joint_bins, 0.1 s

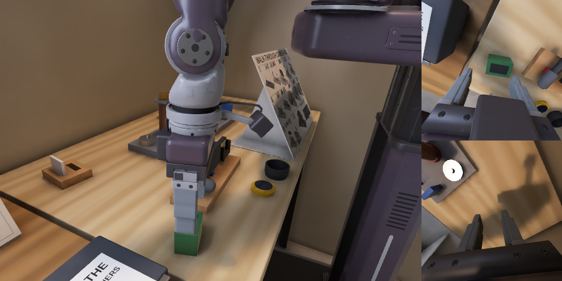R joints 17 37 45 67 -1 31 105, 470 -315 151, 0 -1 -100, 86 -51 0, 36. L joints 57 34 52 92 -33 1 -9, 219 436 86, 0 1 -100, 26 -97 -1, 72. Torso joints 825. Base. Camera 86 725 331, 32 -86 -40, -93 -37 5

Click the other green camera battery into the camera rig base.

128 128 128 128 128 128 128 97 128 128 128 128 128 128 128 195 128 128 128 128
